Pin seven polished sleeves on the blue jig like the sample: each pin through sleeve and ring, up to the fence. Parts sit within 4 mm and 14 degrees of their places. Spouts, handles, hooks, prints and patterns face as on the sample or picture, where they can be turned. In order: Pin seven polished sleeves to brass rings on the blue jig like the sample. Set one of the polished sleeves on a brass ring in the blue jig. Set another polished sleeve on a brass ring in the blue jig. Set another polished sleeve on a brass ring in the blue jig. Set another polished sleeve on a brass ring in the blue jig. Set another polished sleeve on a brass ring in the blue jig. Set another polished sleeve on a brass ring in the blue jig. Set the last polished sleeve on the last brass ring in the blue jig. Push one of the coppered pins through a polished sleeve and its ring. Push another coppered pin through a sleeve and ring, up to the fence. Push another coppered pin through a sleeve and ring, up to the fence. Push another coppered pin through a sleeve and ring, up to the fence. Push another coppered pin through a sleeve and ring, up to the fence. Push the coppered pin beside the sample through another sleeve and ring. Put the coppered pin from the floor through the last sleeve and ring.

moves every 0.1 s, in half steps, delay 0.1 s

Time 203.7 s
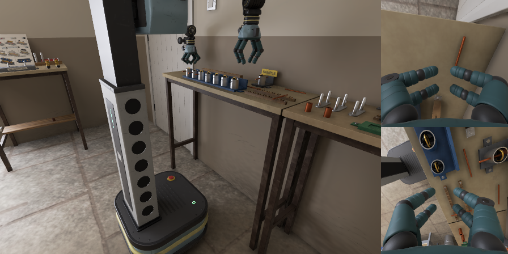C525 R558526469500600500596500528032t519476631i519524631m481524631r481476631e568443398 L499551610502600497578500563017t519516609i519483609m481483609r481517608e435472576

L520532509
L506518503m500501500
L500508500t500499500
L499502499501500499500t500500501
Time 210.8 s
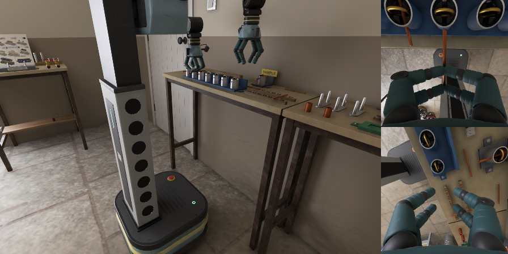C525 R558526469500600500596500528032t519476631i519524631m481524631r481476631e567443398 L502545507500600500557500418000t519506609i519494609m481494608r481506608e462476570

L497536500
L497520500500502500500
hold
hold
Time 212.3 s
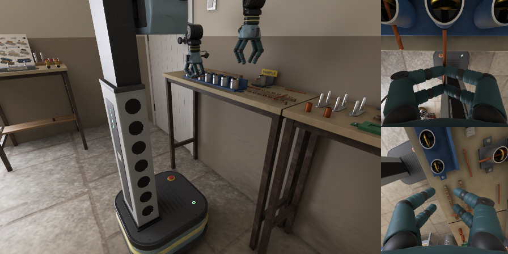C525 R558526469500600500596500528032t519476631i519524631m481524631r481476631e568443398 L502553507500600500557500418000t519506609i519494609m481494608r481506608e461479569

L508498506
L510498507
L499500499
L497500500
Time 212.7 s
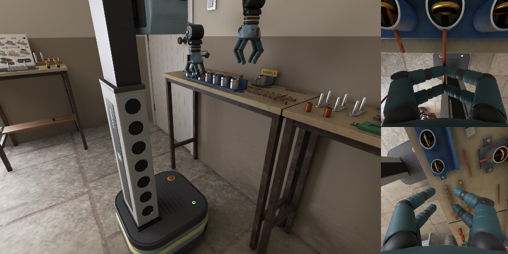C525 R558526469500600500596500528032t519476631i519524631m481524631r481476631e567443398 L503553508500600500556500417000t519506609i519494609m481494608r481506608e461479569

Li500512490m500512490
hold
hold
hold
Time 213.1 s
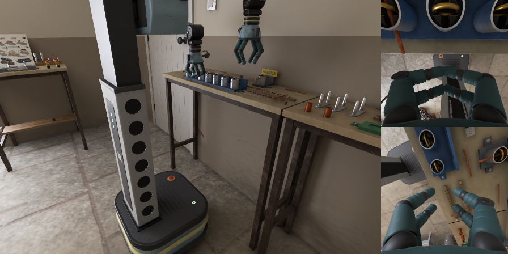C525 R558526469500600500596500528032t519476631i519524631m481524631r481476631e568443398 L503553508500600500557500418000t519504608i519495609m481495608r481505608e461479569

Li500513489r500488490
Lt500494496i500510492m500509493r500491493
L497500497t500498498i500505496m500504497r500496497
L494498497t500501500i500500499m500499500r500501500
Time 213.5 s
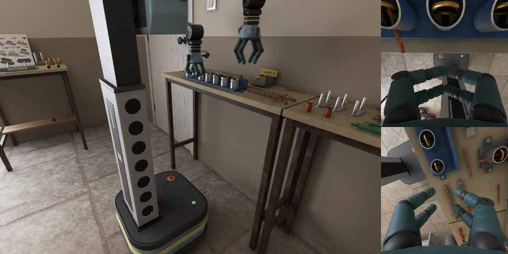C525 R558526469500600500596500528032t519476631i519524631m481524631r481476631e568443398 L503553508500600500557500418000t519504608i519495609m481495608r481505608e461479569

Lt500501500i500500499
L494498497t500501499m500499499r500501499
L497500497t500500499m500500499r500500499
hold
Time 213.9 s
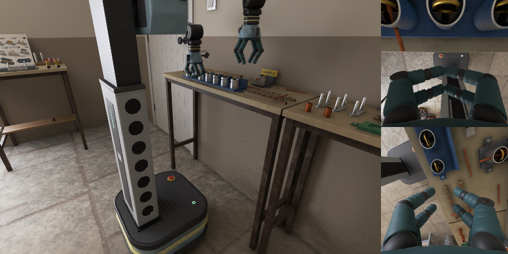C525 R558526469500600500596500528032t519476631i519524631m481524631r481476631e568443398 L502553508500600500557500418000t519506609i519493609m481493609r481507608e461479569

hold
Lm500501500r500499500
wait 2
Rt500499501i500501501m500501501r500499501 Lm500502499r500498499
Rt500491503i500509502m500508503r500491502 Lt500499500
Rt500477504i500523504m500523504r500477504
Rt500470501i500534501m500534501r500466501
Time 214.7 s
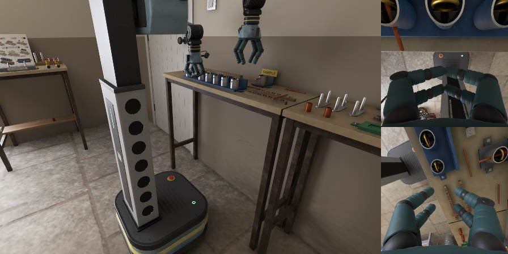C525 R558526469500600500596500528036t519474632i519526632m481526632r481474632e568443398 L502553507500600500557500418000t519507608i519493609m481493608r481507608e461479569

Rt500471498i500534498m500534498r500466498 Li500502499
Rt500478496
Lm500502499
hold
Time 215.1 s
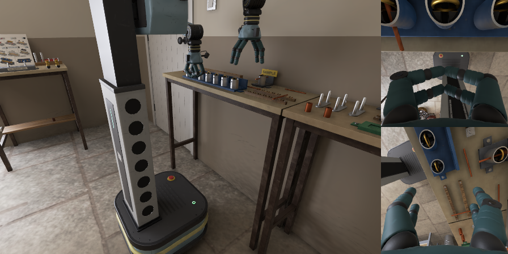C525 R558526469500600500596500528105t519440632i519561633m481561633r481439633e568443398 L502553507500600500557500418000t519507608i519493609m481493608r481506608e461479569

Lt500499499
Rt499509500i500493499m500493499r500507499 L497498503
R500498497500502500500t499513500i500489499m500489499r500511499 L494494508
R501498493500506500500t500512500i500489499m500489499r500511499 L487482521
R507500487500514500500t500512500i500489500m500489500r500511500 L476462549
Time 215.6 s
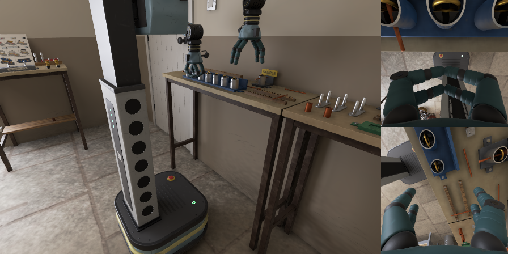C525 R558526469500600500596500528102t518442631i519560631m481560631r481440631e567443398 L502553508500600500557500418000t519506608i519493609m481493608r481506608e461479569

R513500479500522500500t500512497i500488500m500488500r500512500 L463440579500498500500
R517500472500530500500t500512492i500488495m500488495r500512496e496518465 L450420606
R520498466500534500500t500515485i500488490m500488490r500512491e495528458 L441408623r500498499
R523498463499538499500t500515484i500483483m500483483r500516484 L437402630
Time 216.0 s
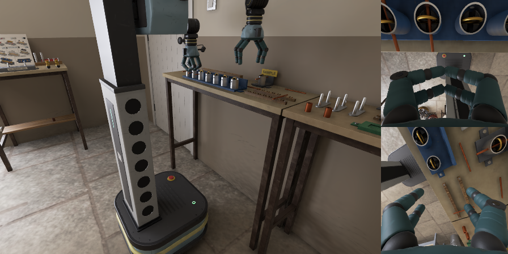C525 R560526467499600500598501520077t518455630i519548631m481548631r481452631e567445394 L498546517500600500557500418000t519506608i519493609m481493608r481506608e447472575

R524498462499538499500t500512487i500485484m500485484r500515484 L437410630
R526500461499538499500t500509492i500488488m500489488r500512487 L441428620
R526500461500538500500t500508496i500492492m500492492r500508491 L450450603
R527500462500538500500t500510498i500492496m500492496r500508495e486524460 L464470572
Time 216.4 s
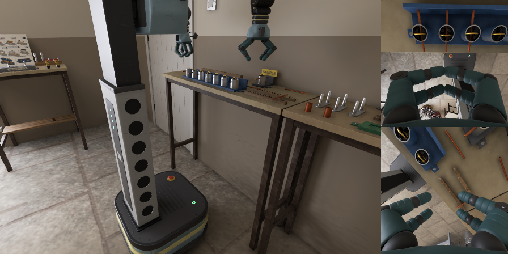C525 R564526460500600500600500496039t519473611i519528614m481528614r481471614e565448387 L487530540501600500557499418000t519506608i519493609m481493608r481506608e419464575

R527500462500538500500t500509499i500491497m500491497r500508497e486524466 L477486545
R527500462499538499500i500491499m500491499r500509499e486522466
R526500463499538499500t500502499i500496498m500496498r500500499e485514465
R524500462499540499500t500501500i500498500m500498500r500499500
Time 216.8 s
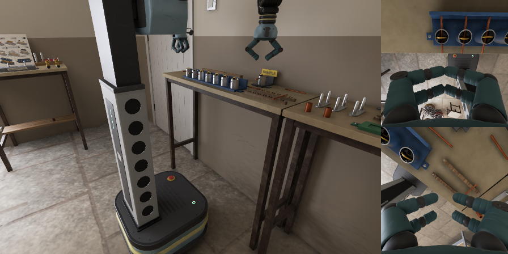C525 R568526455499600501597501476021t519483609i519520610m481521610r481479610e563452380 L483526550500600499557499418000t519506608i519493609m481493608r481506608e410463572

R524500462500540500500t500501499i500499499m500499499r500502499
R524498462500538500500t500503499i500496498m500496498r500506498
R524498462500538500500t500500501i500499500m500499500r500501500
R524500462499538499500t500500501r500501500
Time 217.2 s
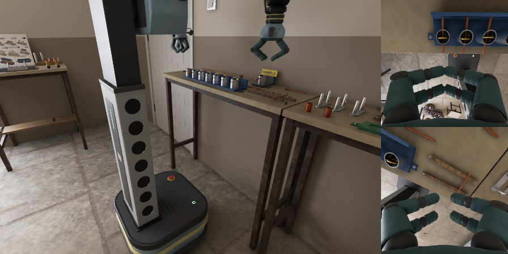C525 R573526449500600501589501455016t519485609i519517609m481517609r481481609e560455374 L482526550500600500557500418000t519506608i519493609m481493608r481506608e410463572

R526508463499538499500t500499501i500500501m500500501r500502501
R526522463499538499500
R524542462499538501500
R523564463500536500500
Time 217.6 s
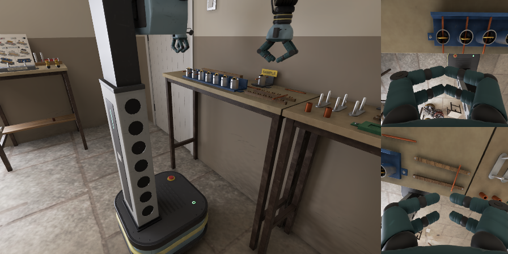C525 R578527442500600500575500434014t519485609i519516609m481516609r481484609e557457369 L482526550500600500557500418000t519506608i519493609m481493608r481506608e410463572

R520582466500532500500
R516592473499526499500e504524504 Le501498501
R510592482499518499500
R504586490
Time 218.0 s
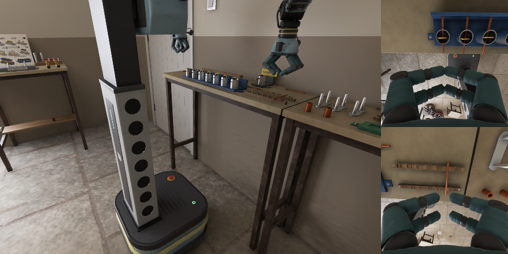C525 R582539436499600500561500421014t519485609i519515609m481516609r481485609e556460368 L483526550500600500557500418000t519506608i519493609m481493608r481506608e410463572

R501572496
R499550499
R497528500501500499500
hold
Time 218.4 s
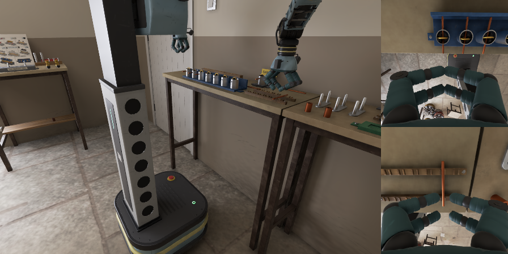C525 R582552435499600499558500418014t519485609i519515609m481516609r481485609e559463371 L483526550500600500557500418000t519506608i519493609m481493608r481506608e410462572

hold
R499500499
hold
hold
hold
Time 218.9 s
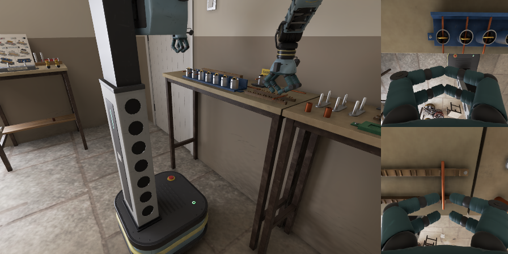C525 R582554435500600500558500418014t519485609i519515609m481516609r481485609e559463372 L483526550500600500557500418000t519506608i519493609m481493608r481506608e410462572

hold
R497498500
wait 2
R494506500
R492514500
R492522500
R494524500
R497522500
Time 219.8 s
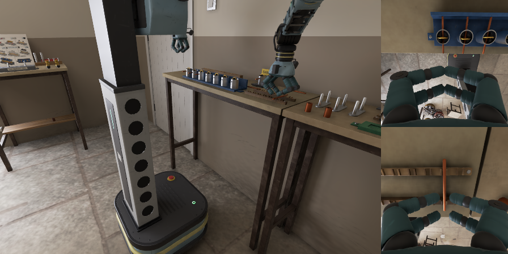C525 R581556435500600500558500418014t519485609i519515609m481516609r481485609e559464372 L483526550500600500557500418000t519506608i519493609m481493608r481506608e410462572

R497518497e500512503
R499512499
R499508499
hold
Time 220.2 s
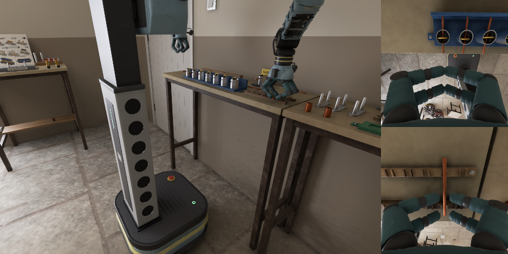C525 R581559435500600500558500418014t519485609i519515609m481516609r481485609e560465373 L483526550500600500557500418000t519506608i519493609m481493608r481506608e410462572

hold
hold
Rt500505500i500495500m500495500r500505500
hold
Rt500505500r500505500
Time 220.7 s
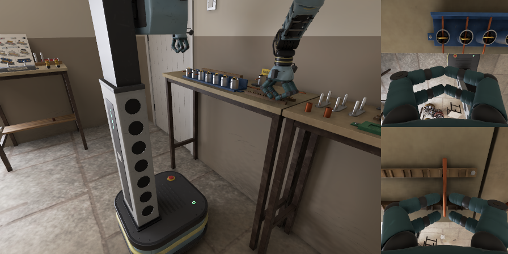C525 R581560435500600500558500418010t519487609i519514609m481514609r481487609e560466373 L483526550500600500557500418000t519506608i519493609m481493608r481506608e410462572

Rt500505500i500495500m500495500r500505500
Rt500505500i500495500m500495500r500505500
Rt500505500i500495500m500495500r500505500 Lr500499499
Rt500500499i500498501m500495501r500504500 Lm500501499
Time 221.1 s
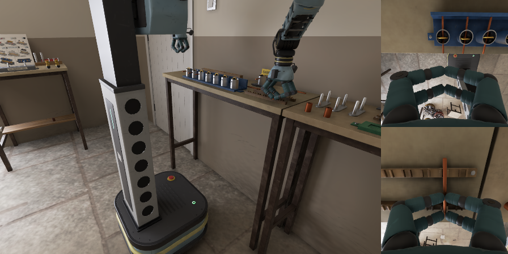C525 R581560435500600500558500418000t519493610i519508609m481508609r481493609e560466373 L483526550500600500557500418000t519506608i519493609m481493608r481506608e410462572

Rt500503497i500496497m500497497r500504497
hold
Rt500502499i500497497
hold
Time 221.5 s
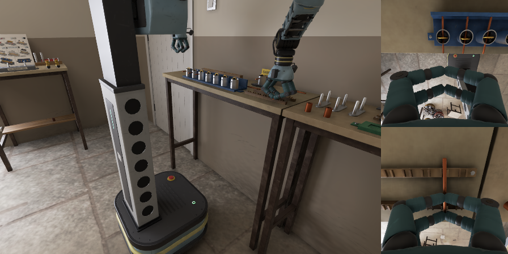C525 R581560435500600500558500418000t519494608i519507609m481507609r481494609e560465373 L482526550500600500557500418000t519506608i519493609m481493608r481507608e410462572

Rt500502499i500497497m500497498
Ri500496497m500496498r500503497 Lt500498500m500502499r500498499
Ri500495496m500495497r500504496
R499500499
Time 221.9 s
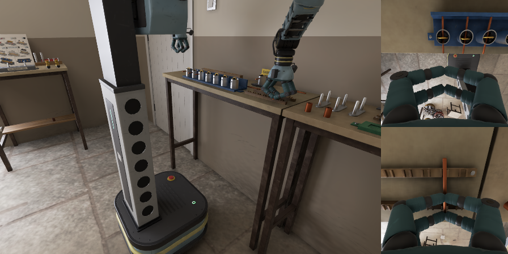C525 R581560435500600500558500418000t519494608i519507608m481507608r481494608e560465373 L482526550500600500557500418000t519506608i519493609m481493608r481506608e410462572

R499498499t500503498i500494496m500494496r500505496 Lt500499499
R499496499
R494490500t500504497i500493495m500493495r500507495
R484484501
R460468505t500505497i500492494m500492494r500508494
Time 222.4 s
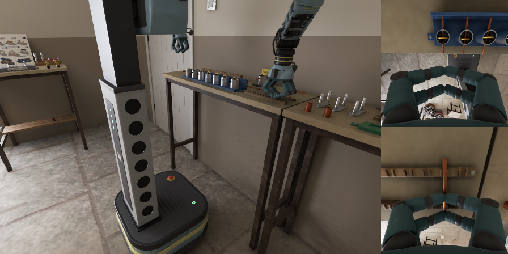C525 R581559436500600500558500418000t519494608i519507608m481507608r481494608e559465373 L483526550500600500557500418000t519506608i519493609m481493608r481506608e410462572

R428450512t500505496i500491493m500491493
R395442525t500506496r500509493
R371452537i500490491m500490492r500509492
R361470547
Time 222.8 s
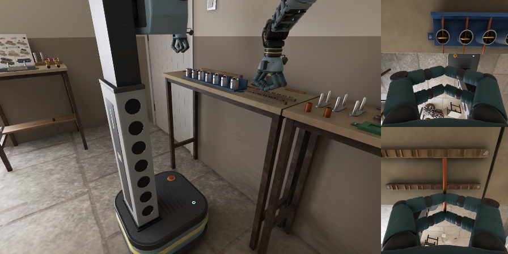C525 R569551438500600500558500418000t519495608i519507608m481507608r481494608e557465370 L483526550500600500557500418000t519506608i519493609m481493608r481506608e410462572

R362486557t500507495i500489491m500489491r500510491
R374494565e550506585
R382498574t500507494i500488489m500489490r500511490e557506609 Lt500500499
R395498581
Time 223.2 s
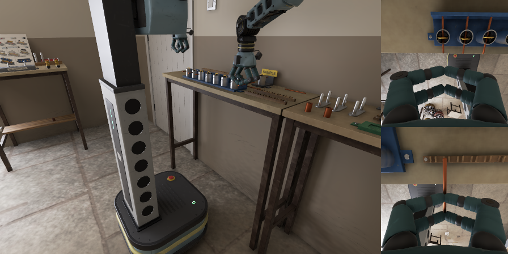C525 R547549448501600500558499418000t519495608i519507608m481507608r481494608e562465377 L482526550500600500557500418000t519506608i519493609m481493608r481506608e410462572

R407500588
R424500586
R444500575 Lt500499500i500501499
R463504553
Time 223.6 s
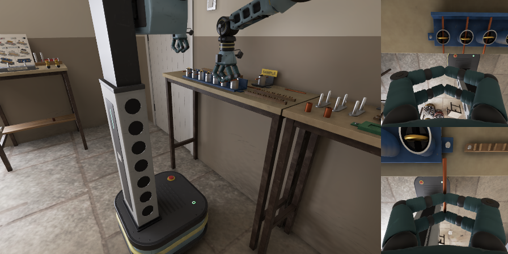C525 R533549462501600499558499418000t519495608i519507608m481507608r481494608e570468398 L482526550500600500557500418000t519507608i519493609m481493608r481506608e410462572

R481512530
R491520511
R497524503
R499520499
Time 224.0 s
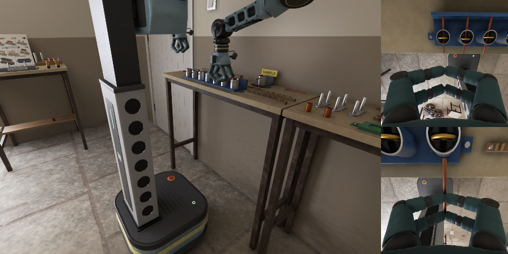C525 R530551468500600500558500418000t519495608i519507608m481507608r481494608e571470408 L482526550500600500557500418000t519507608i519493609m481493608r481506608e410462572

R499514499
Lt500499499
hold
hold
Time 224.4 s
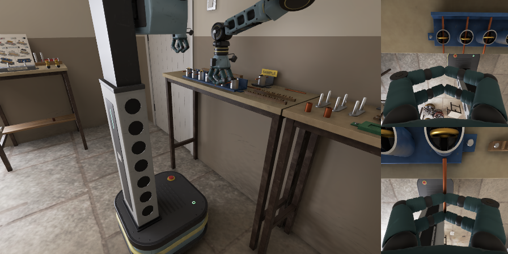C525 R530553468500600500558500418000t519495608i519507608m481507608r481494608e570472409 L482526550500600500557500418000t519506608i519493609m481493608r481506608e410462572

Li500502498
Lt500499500i500502499
hold
hold
R500498497
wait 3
R500500500
R503500503
R504500504
R508500506
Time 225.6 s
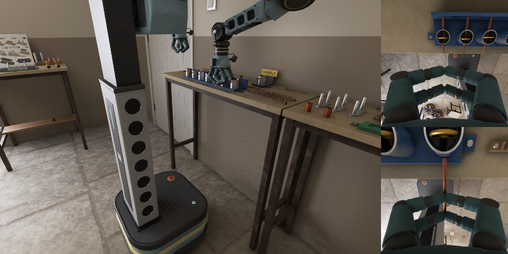C525 R530553468500600500558500418000t519495608i519507608m481507608r481494608e570472409 L482526550500600500557500418000t519506609i519493609m481493608r481506608e410462572

R508498506 Lt500498499
R511498506
R511500506
R513500507
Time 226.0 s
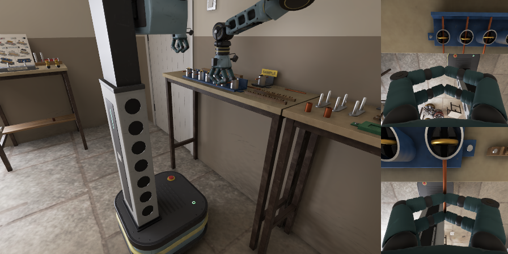C525 R531553469500600500558500418000t519495608i519507608m481507608r481494608e571471409 L482526550500600500557500418000t519506608i519493609m481493608r481506608e410462572

R510500507 Lt500499499
R510500507
R510500507
R511500506
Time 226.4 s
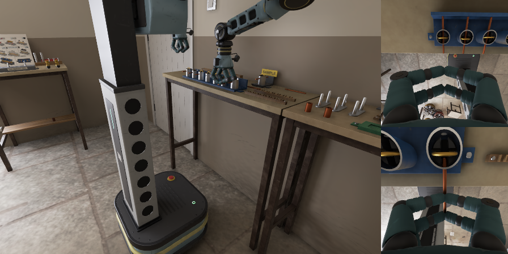C525 R533553470500600500558500418000t519494608i519507608m481507608r481494608e571471409 L482526550500600500557500418000t519506608i519493609m481493608r481506608e410462572

R511498506
R511498506
R511500506
R510500507
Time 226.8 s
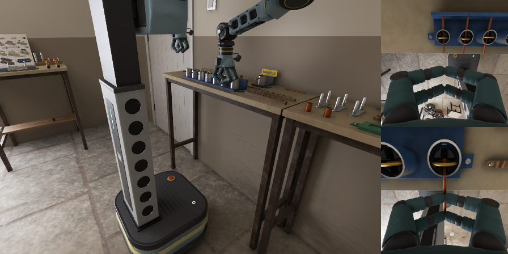C525 R535553472500600500558500418000t519494608i519507608m481507608r481494608e571471410 L482526550500600500557500418000t519506608i519493609m481493608r481506608e410462572

R508500506t500507495m500488489r500511491
R510498507e501492507 Lt500500499m500501499
R511500506
R511500506
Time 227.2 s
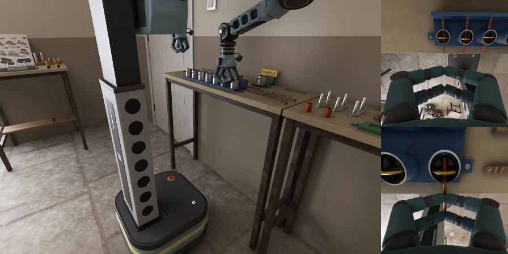C525 R537553473500600500558500418000t519495608i519507608m481507608r481494608e571471410 L482526550500600500557500418000t519506608i519493609m481493608r481506608e410462572

R511500506
R511500506 Lt500499500i500501499
R508500506
hold
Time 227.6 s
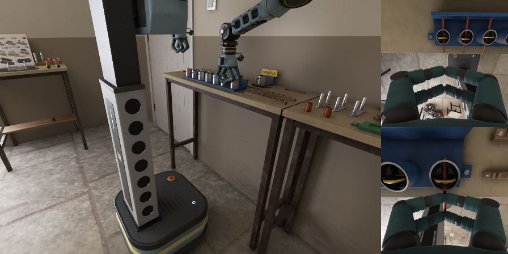C525 R539553474500600500558500418000t519494608i519507608m481507608r481494608e571470411 L482526550500600500557500418000t519507608i519493609m481493608r481506608e410462572

Lm500502499
hold
R500498497
hold
Rt500505497i500490492m500491492r500508494
Rt500502499i500497498m500497498r500503498
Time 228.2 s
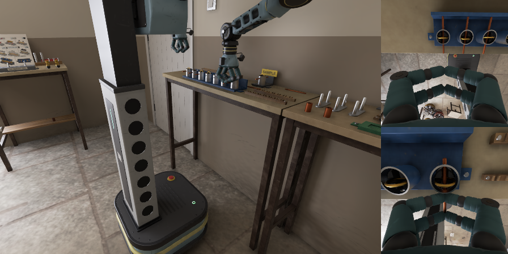C525 R540553475500600500558500418000t519494608i519507608m481507608r481494608e571470411 L482526550500600500557500418000t519507608i519493609m481493608r481506608e410462572

R499500499t500499500i500501500m500501500r500499500 Lt500498499
Rt500497500i500504500m500504500r500497500
Rt500494500i500506500m500506500r500494500 Li500502498
Rt500493500i500506500r500493500
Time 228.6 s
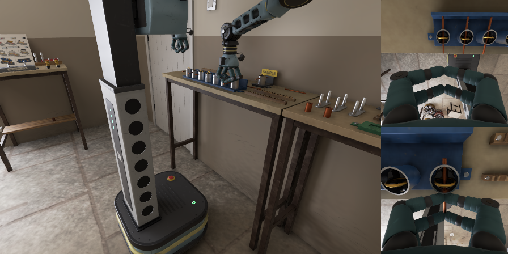C525 R540553475500600500558500418000t519494608i519507608m481507608r481494608e571470411 L482526550500600500557500418000t519506608i519493609m481493608r481506608e410462572

Ri500504501m500504501r500494501
Lt500499500i500502499
hold
R497500497
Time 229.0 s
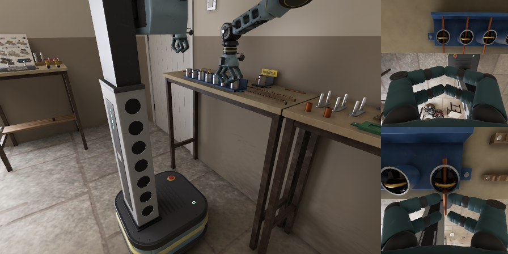C525 R540553475500600500558500418010t519487609i519513609m481513609r481487609e571470411 L482526550500600500557500418000t519506609i519493609m481493608r481506608e410462572

R493500493i500501500m500501500
R483500486
R472498477
R459498470
R451498464
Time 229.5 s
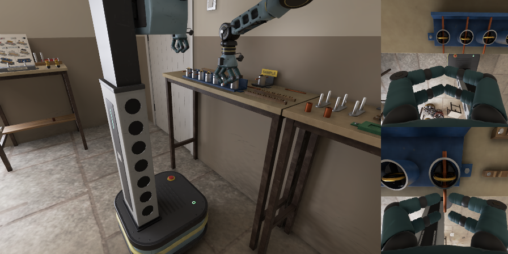C525 R538553474500600500558500418011t519487609i519514609m481514609r481486609e571470410 L482526550500600500557500418000t519506609i519493609m481493608r481506608e410462572

R452500466
R458500469
R475504472
R490508473
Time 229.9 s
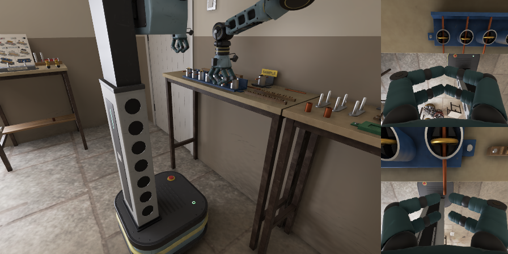C525 R530553468500600501558500418011t519487609i519514609m481514609r481486609e571471409 L482526550500600500557500418000t519506609i519493609m481493608r481506608e410462572

R504510476
R509510480499500501500
R509506486
R507504493
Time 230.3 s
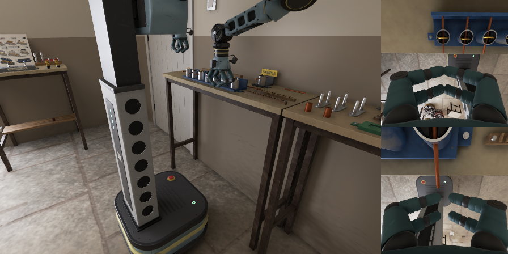C525 R529554465500600500558500418011t519487609i519514609m481514609r481486609e570472406 L482526550500600500557500418000t519506609i519493609m481493608r481506608e410462572

R508502500
R511500506
R514498509 Lt500500499
R517498511
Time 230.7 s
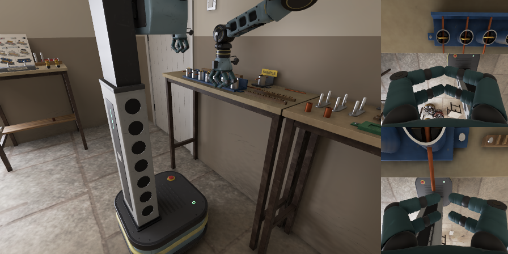C525 R531555464500600500558500418011t519487609i519514609m481514609r481486609e570472405 L482526550500600500557500418000t519506609i519493609m481493608r481506608e410462572

R518500513
R518500513
R517500511
R514498509t500499501
